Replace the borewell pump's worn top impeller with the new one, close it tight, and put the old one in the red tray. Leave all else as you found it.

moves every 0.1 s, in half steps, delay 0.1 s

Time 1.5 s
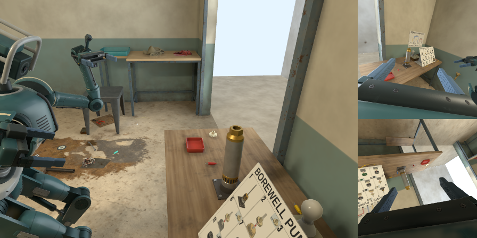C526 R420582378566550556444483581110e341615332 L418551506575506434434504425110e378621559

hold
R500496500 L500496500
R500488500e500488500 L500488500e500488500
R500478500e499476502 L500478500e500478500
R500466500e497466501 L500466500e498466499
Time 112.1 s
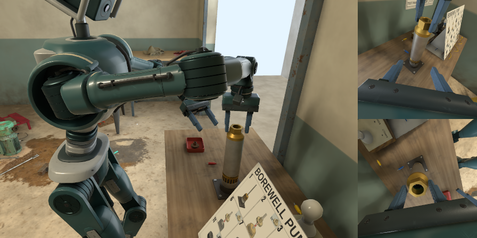C526 R550591420501600500400501503055e511526356 L530600446550555433420500440072e468570550

R500500500497390501500
R499500502499390502500
R500500500500390500500
R501500498500390500500
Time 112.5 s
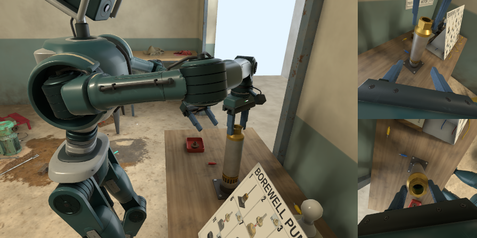C526 R550591420501600499435500424055e512530355 L530600446550555433420500440072e468570550

R501500498499392502500e500502500
R500498500499392502500
R499498502500394500500
R500500500500408500500
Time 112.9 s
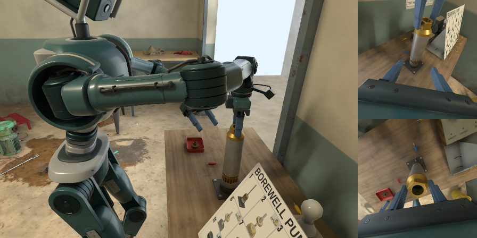C526 R550591420501600499498499400055e512530355 L530600446550555433420500440072e468570550

R500500500500432500500
R500500500499462502500
hold
hold
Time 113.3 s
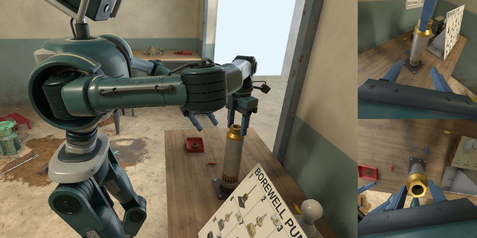C526 R550591420501600499548499412055e512532355 L530600446550555433420500440072e468570550

R500500500500502500460
R500500500501500498460
R500500500501500498460
R500500500500500500460
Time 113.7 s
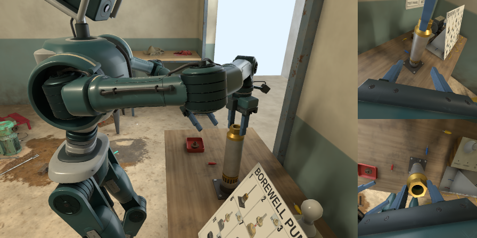C526 R550591420501600500548499412040e512532355 L530600446550555433420500440072e468570550

R500500500500500500490
R500500500500500500490
R500500500500500500490
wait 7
R503502499
hold
hold
R503502499498504499500
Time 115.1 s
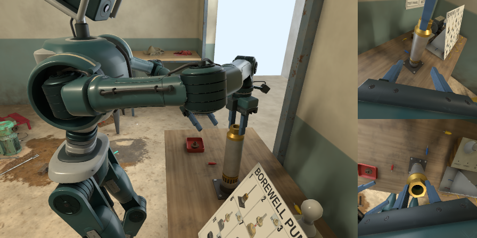C526 R550591420501600500548499412040e512532355 L530600446550555433420500440072e468570550

R503502499500526500500
R503502499500554500500
R503502499500582500500
R502502501500602500500e499488504
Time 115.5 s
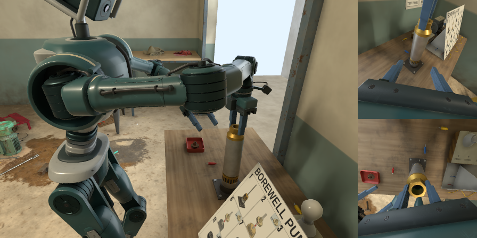C526 R550591420501600500531499405040e512532355 L530600446550555433420500440072e468570550

R502502501500610500500
R502502501500612500500
R502502501501612498500
R502502501501610498500
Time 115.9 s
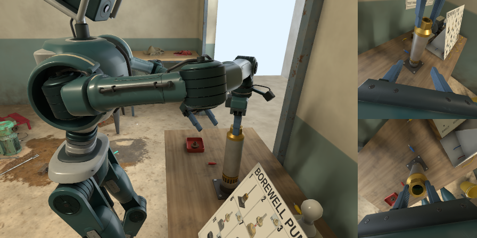C526 R550591420501600500457500409040e512530355 L530600446550555433420500440072e468570550

R502502501501610498500
R502502501501610498500e499486504
R503502503501612498500
R503502503501612498500
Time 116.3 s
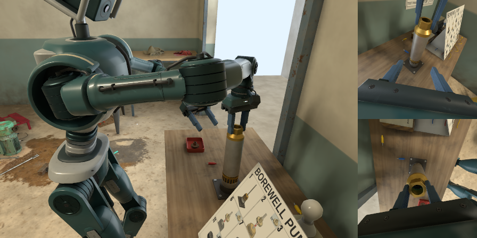C526 R549591419500600500406500466040e512528355 L530600446550555433420500440072e468570550

R504502501499612497500
R504502501499610497500
R504502501499610497500
R506502502499612497500e497482508
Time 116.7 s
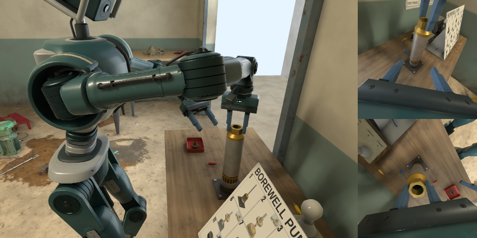C526 R549591419500600499415500552040e511526356 L530600446550555433420500440072e468570550

R506502502499612497500
R506502502499612497500
R506502500499612497500
R506502500499610497500
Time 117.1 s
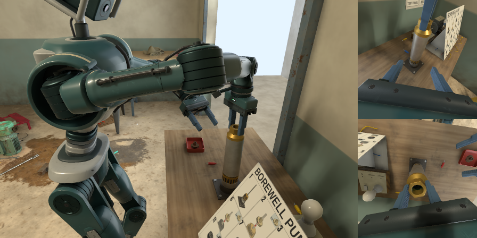C526 R549591420500600500469500595040e511523357 L530600446550555433420500440072e468570550

R506502500499612497500
R506502500499612497500
R506502500497612497500e496480511
R507502498497610497500
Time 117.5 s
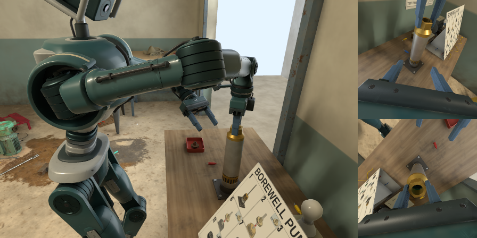C526 R549591420500600500554500584040e510520358 L530600446550555433420500440072e468570550

R505502498497610497500
R505502498499608497500
R505502498498594499500
R505502498498574499500e495482513
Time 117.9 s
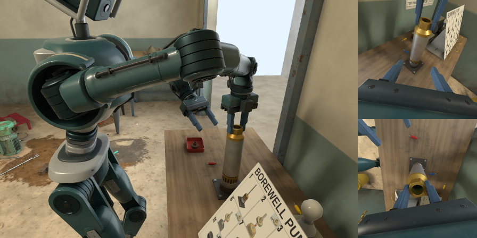C526 R549591420501600500595500531040e510517359 L530600446550555433420500440072e468570550

R505502498498542499500
R505502498498516499500
hold
hold
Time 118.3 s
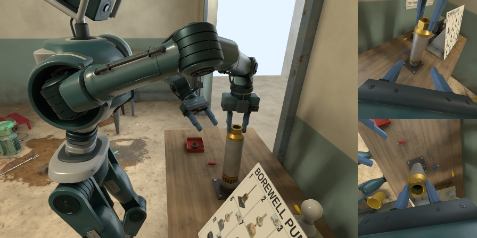C526 R549591420500600500600500497040e509515360 L530600446550555433420500440072e468570550

R502500501500500500500
hold
hold
hold
R500500500
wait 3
R500500500500500500515
hold
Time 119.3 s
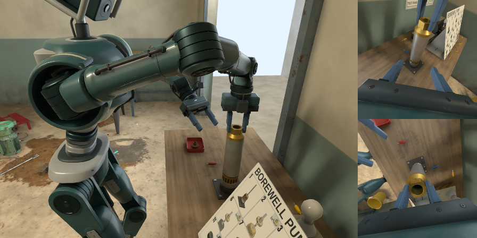C526 R549591420500600500600500497040e509515360 L530600446550555433420500440072e468570550

hold
hold
R500500500500494500500
R503502499498472499500
